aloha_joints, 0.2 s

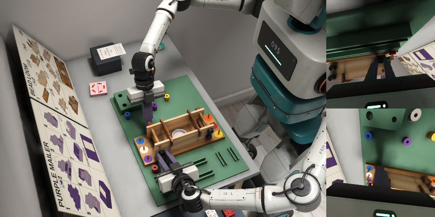R joints 95 25 -111 76 -68 57 -51, 556 -72 58, 5 32 -94, -100 -6 -7, 0. L joints 69 39 -94 67 -24 51 -100, 548 65 48, 5 -90 -42, 100 6 0, 21. Torso joints 324. Base. Camera 758 681 1114, -20 -60 -78, -95 32 0
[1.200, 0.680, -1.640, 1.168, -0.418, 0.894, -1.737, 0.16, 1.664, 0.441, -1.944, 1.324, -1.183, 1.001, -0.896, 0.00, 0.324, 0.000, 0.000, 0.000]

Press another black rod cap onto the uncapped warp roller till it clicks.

[1.196, 0.683, -1.639, 1.170, -0.418, 0.893, -1.739, 0.25, 1.663, 0.442, -1.943, 1.324, -1.182, 1.000, -0.897, 0.00, 0.324, 0.000, 0.000, 0.000]
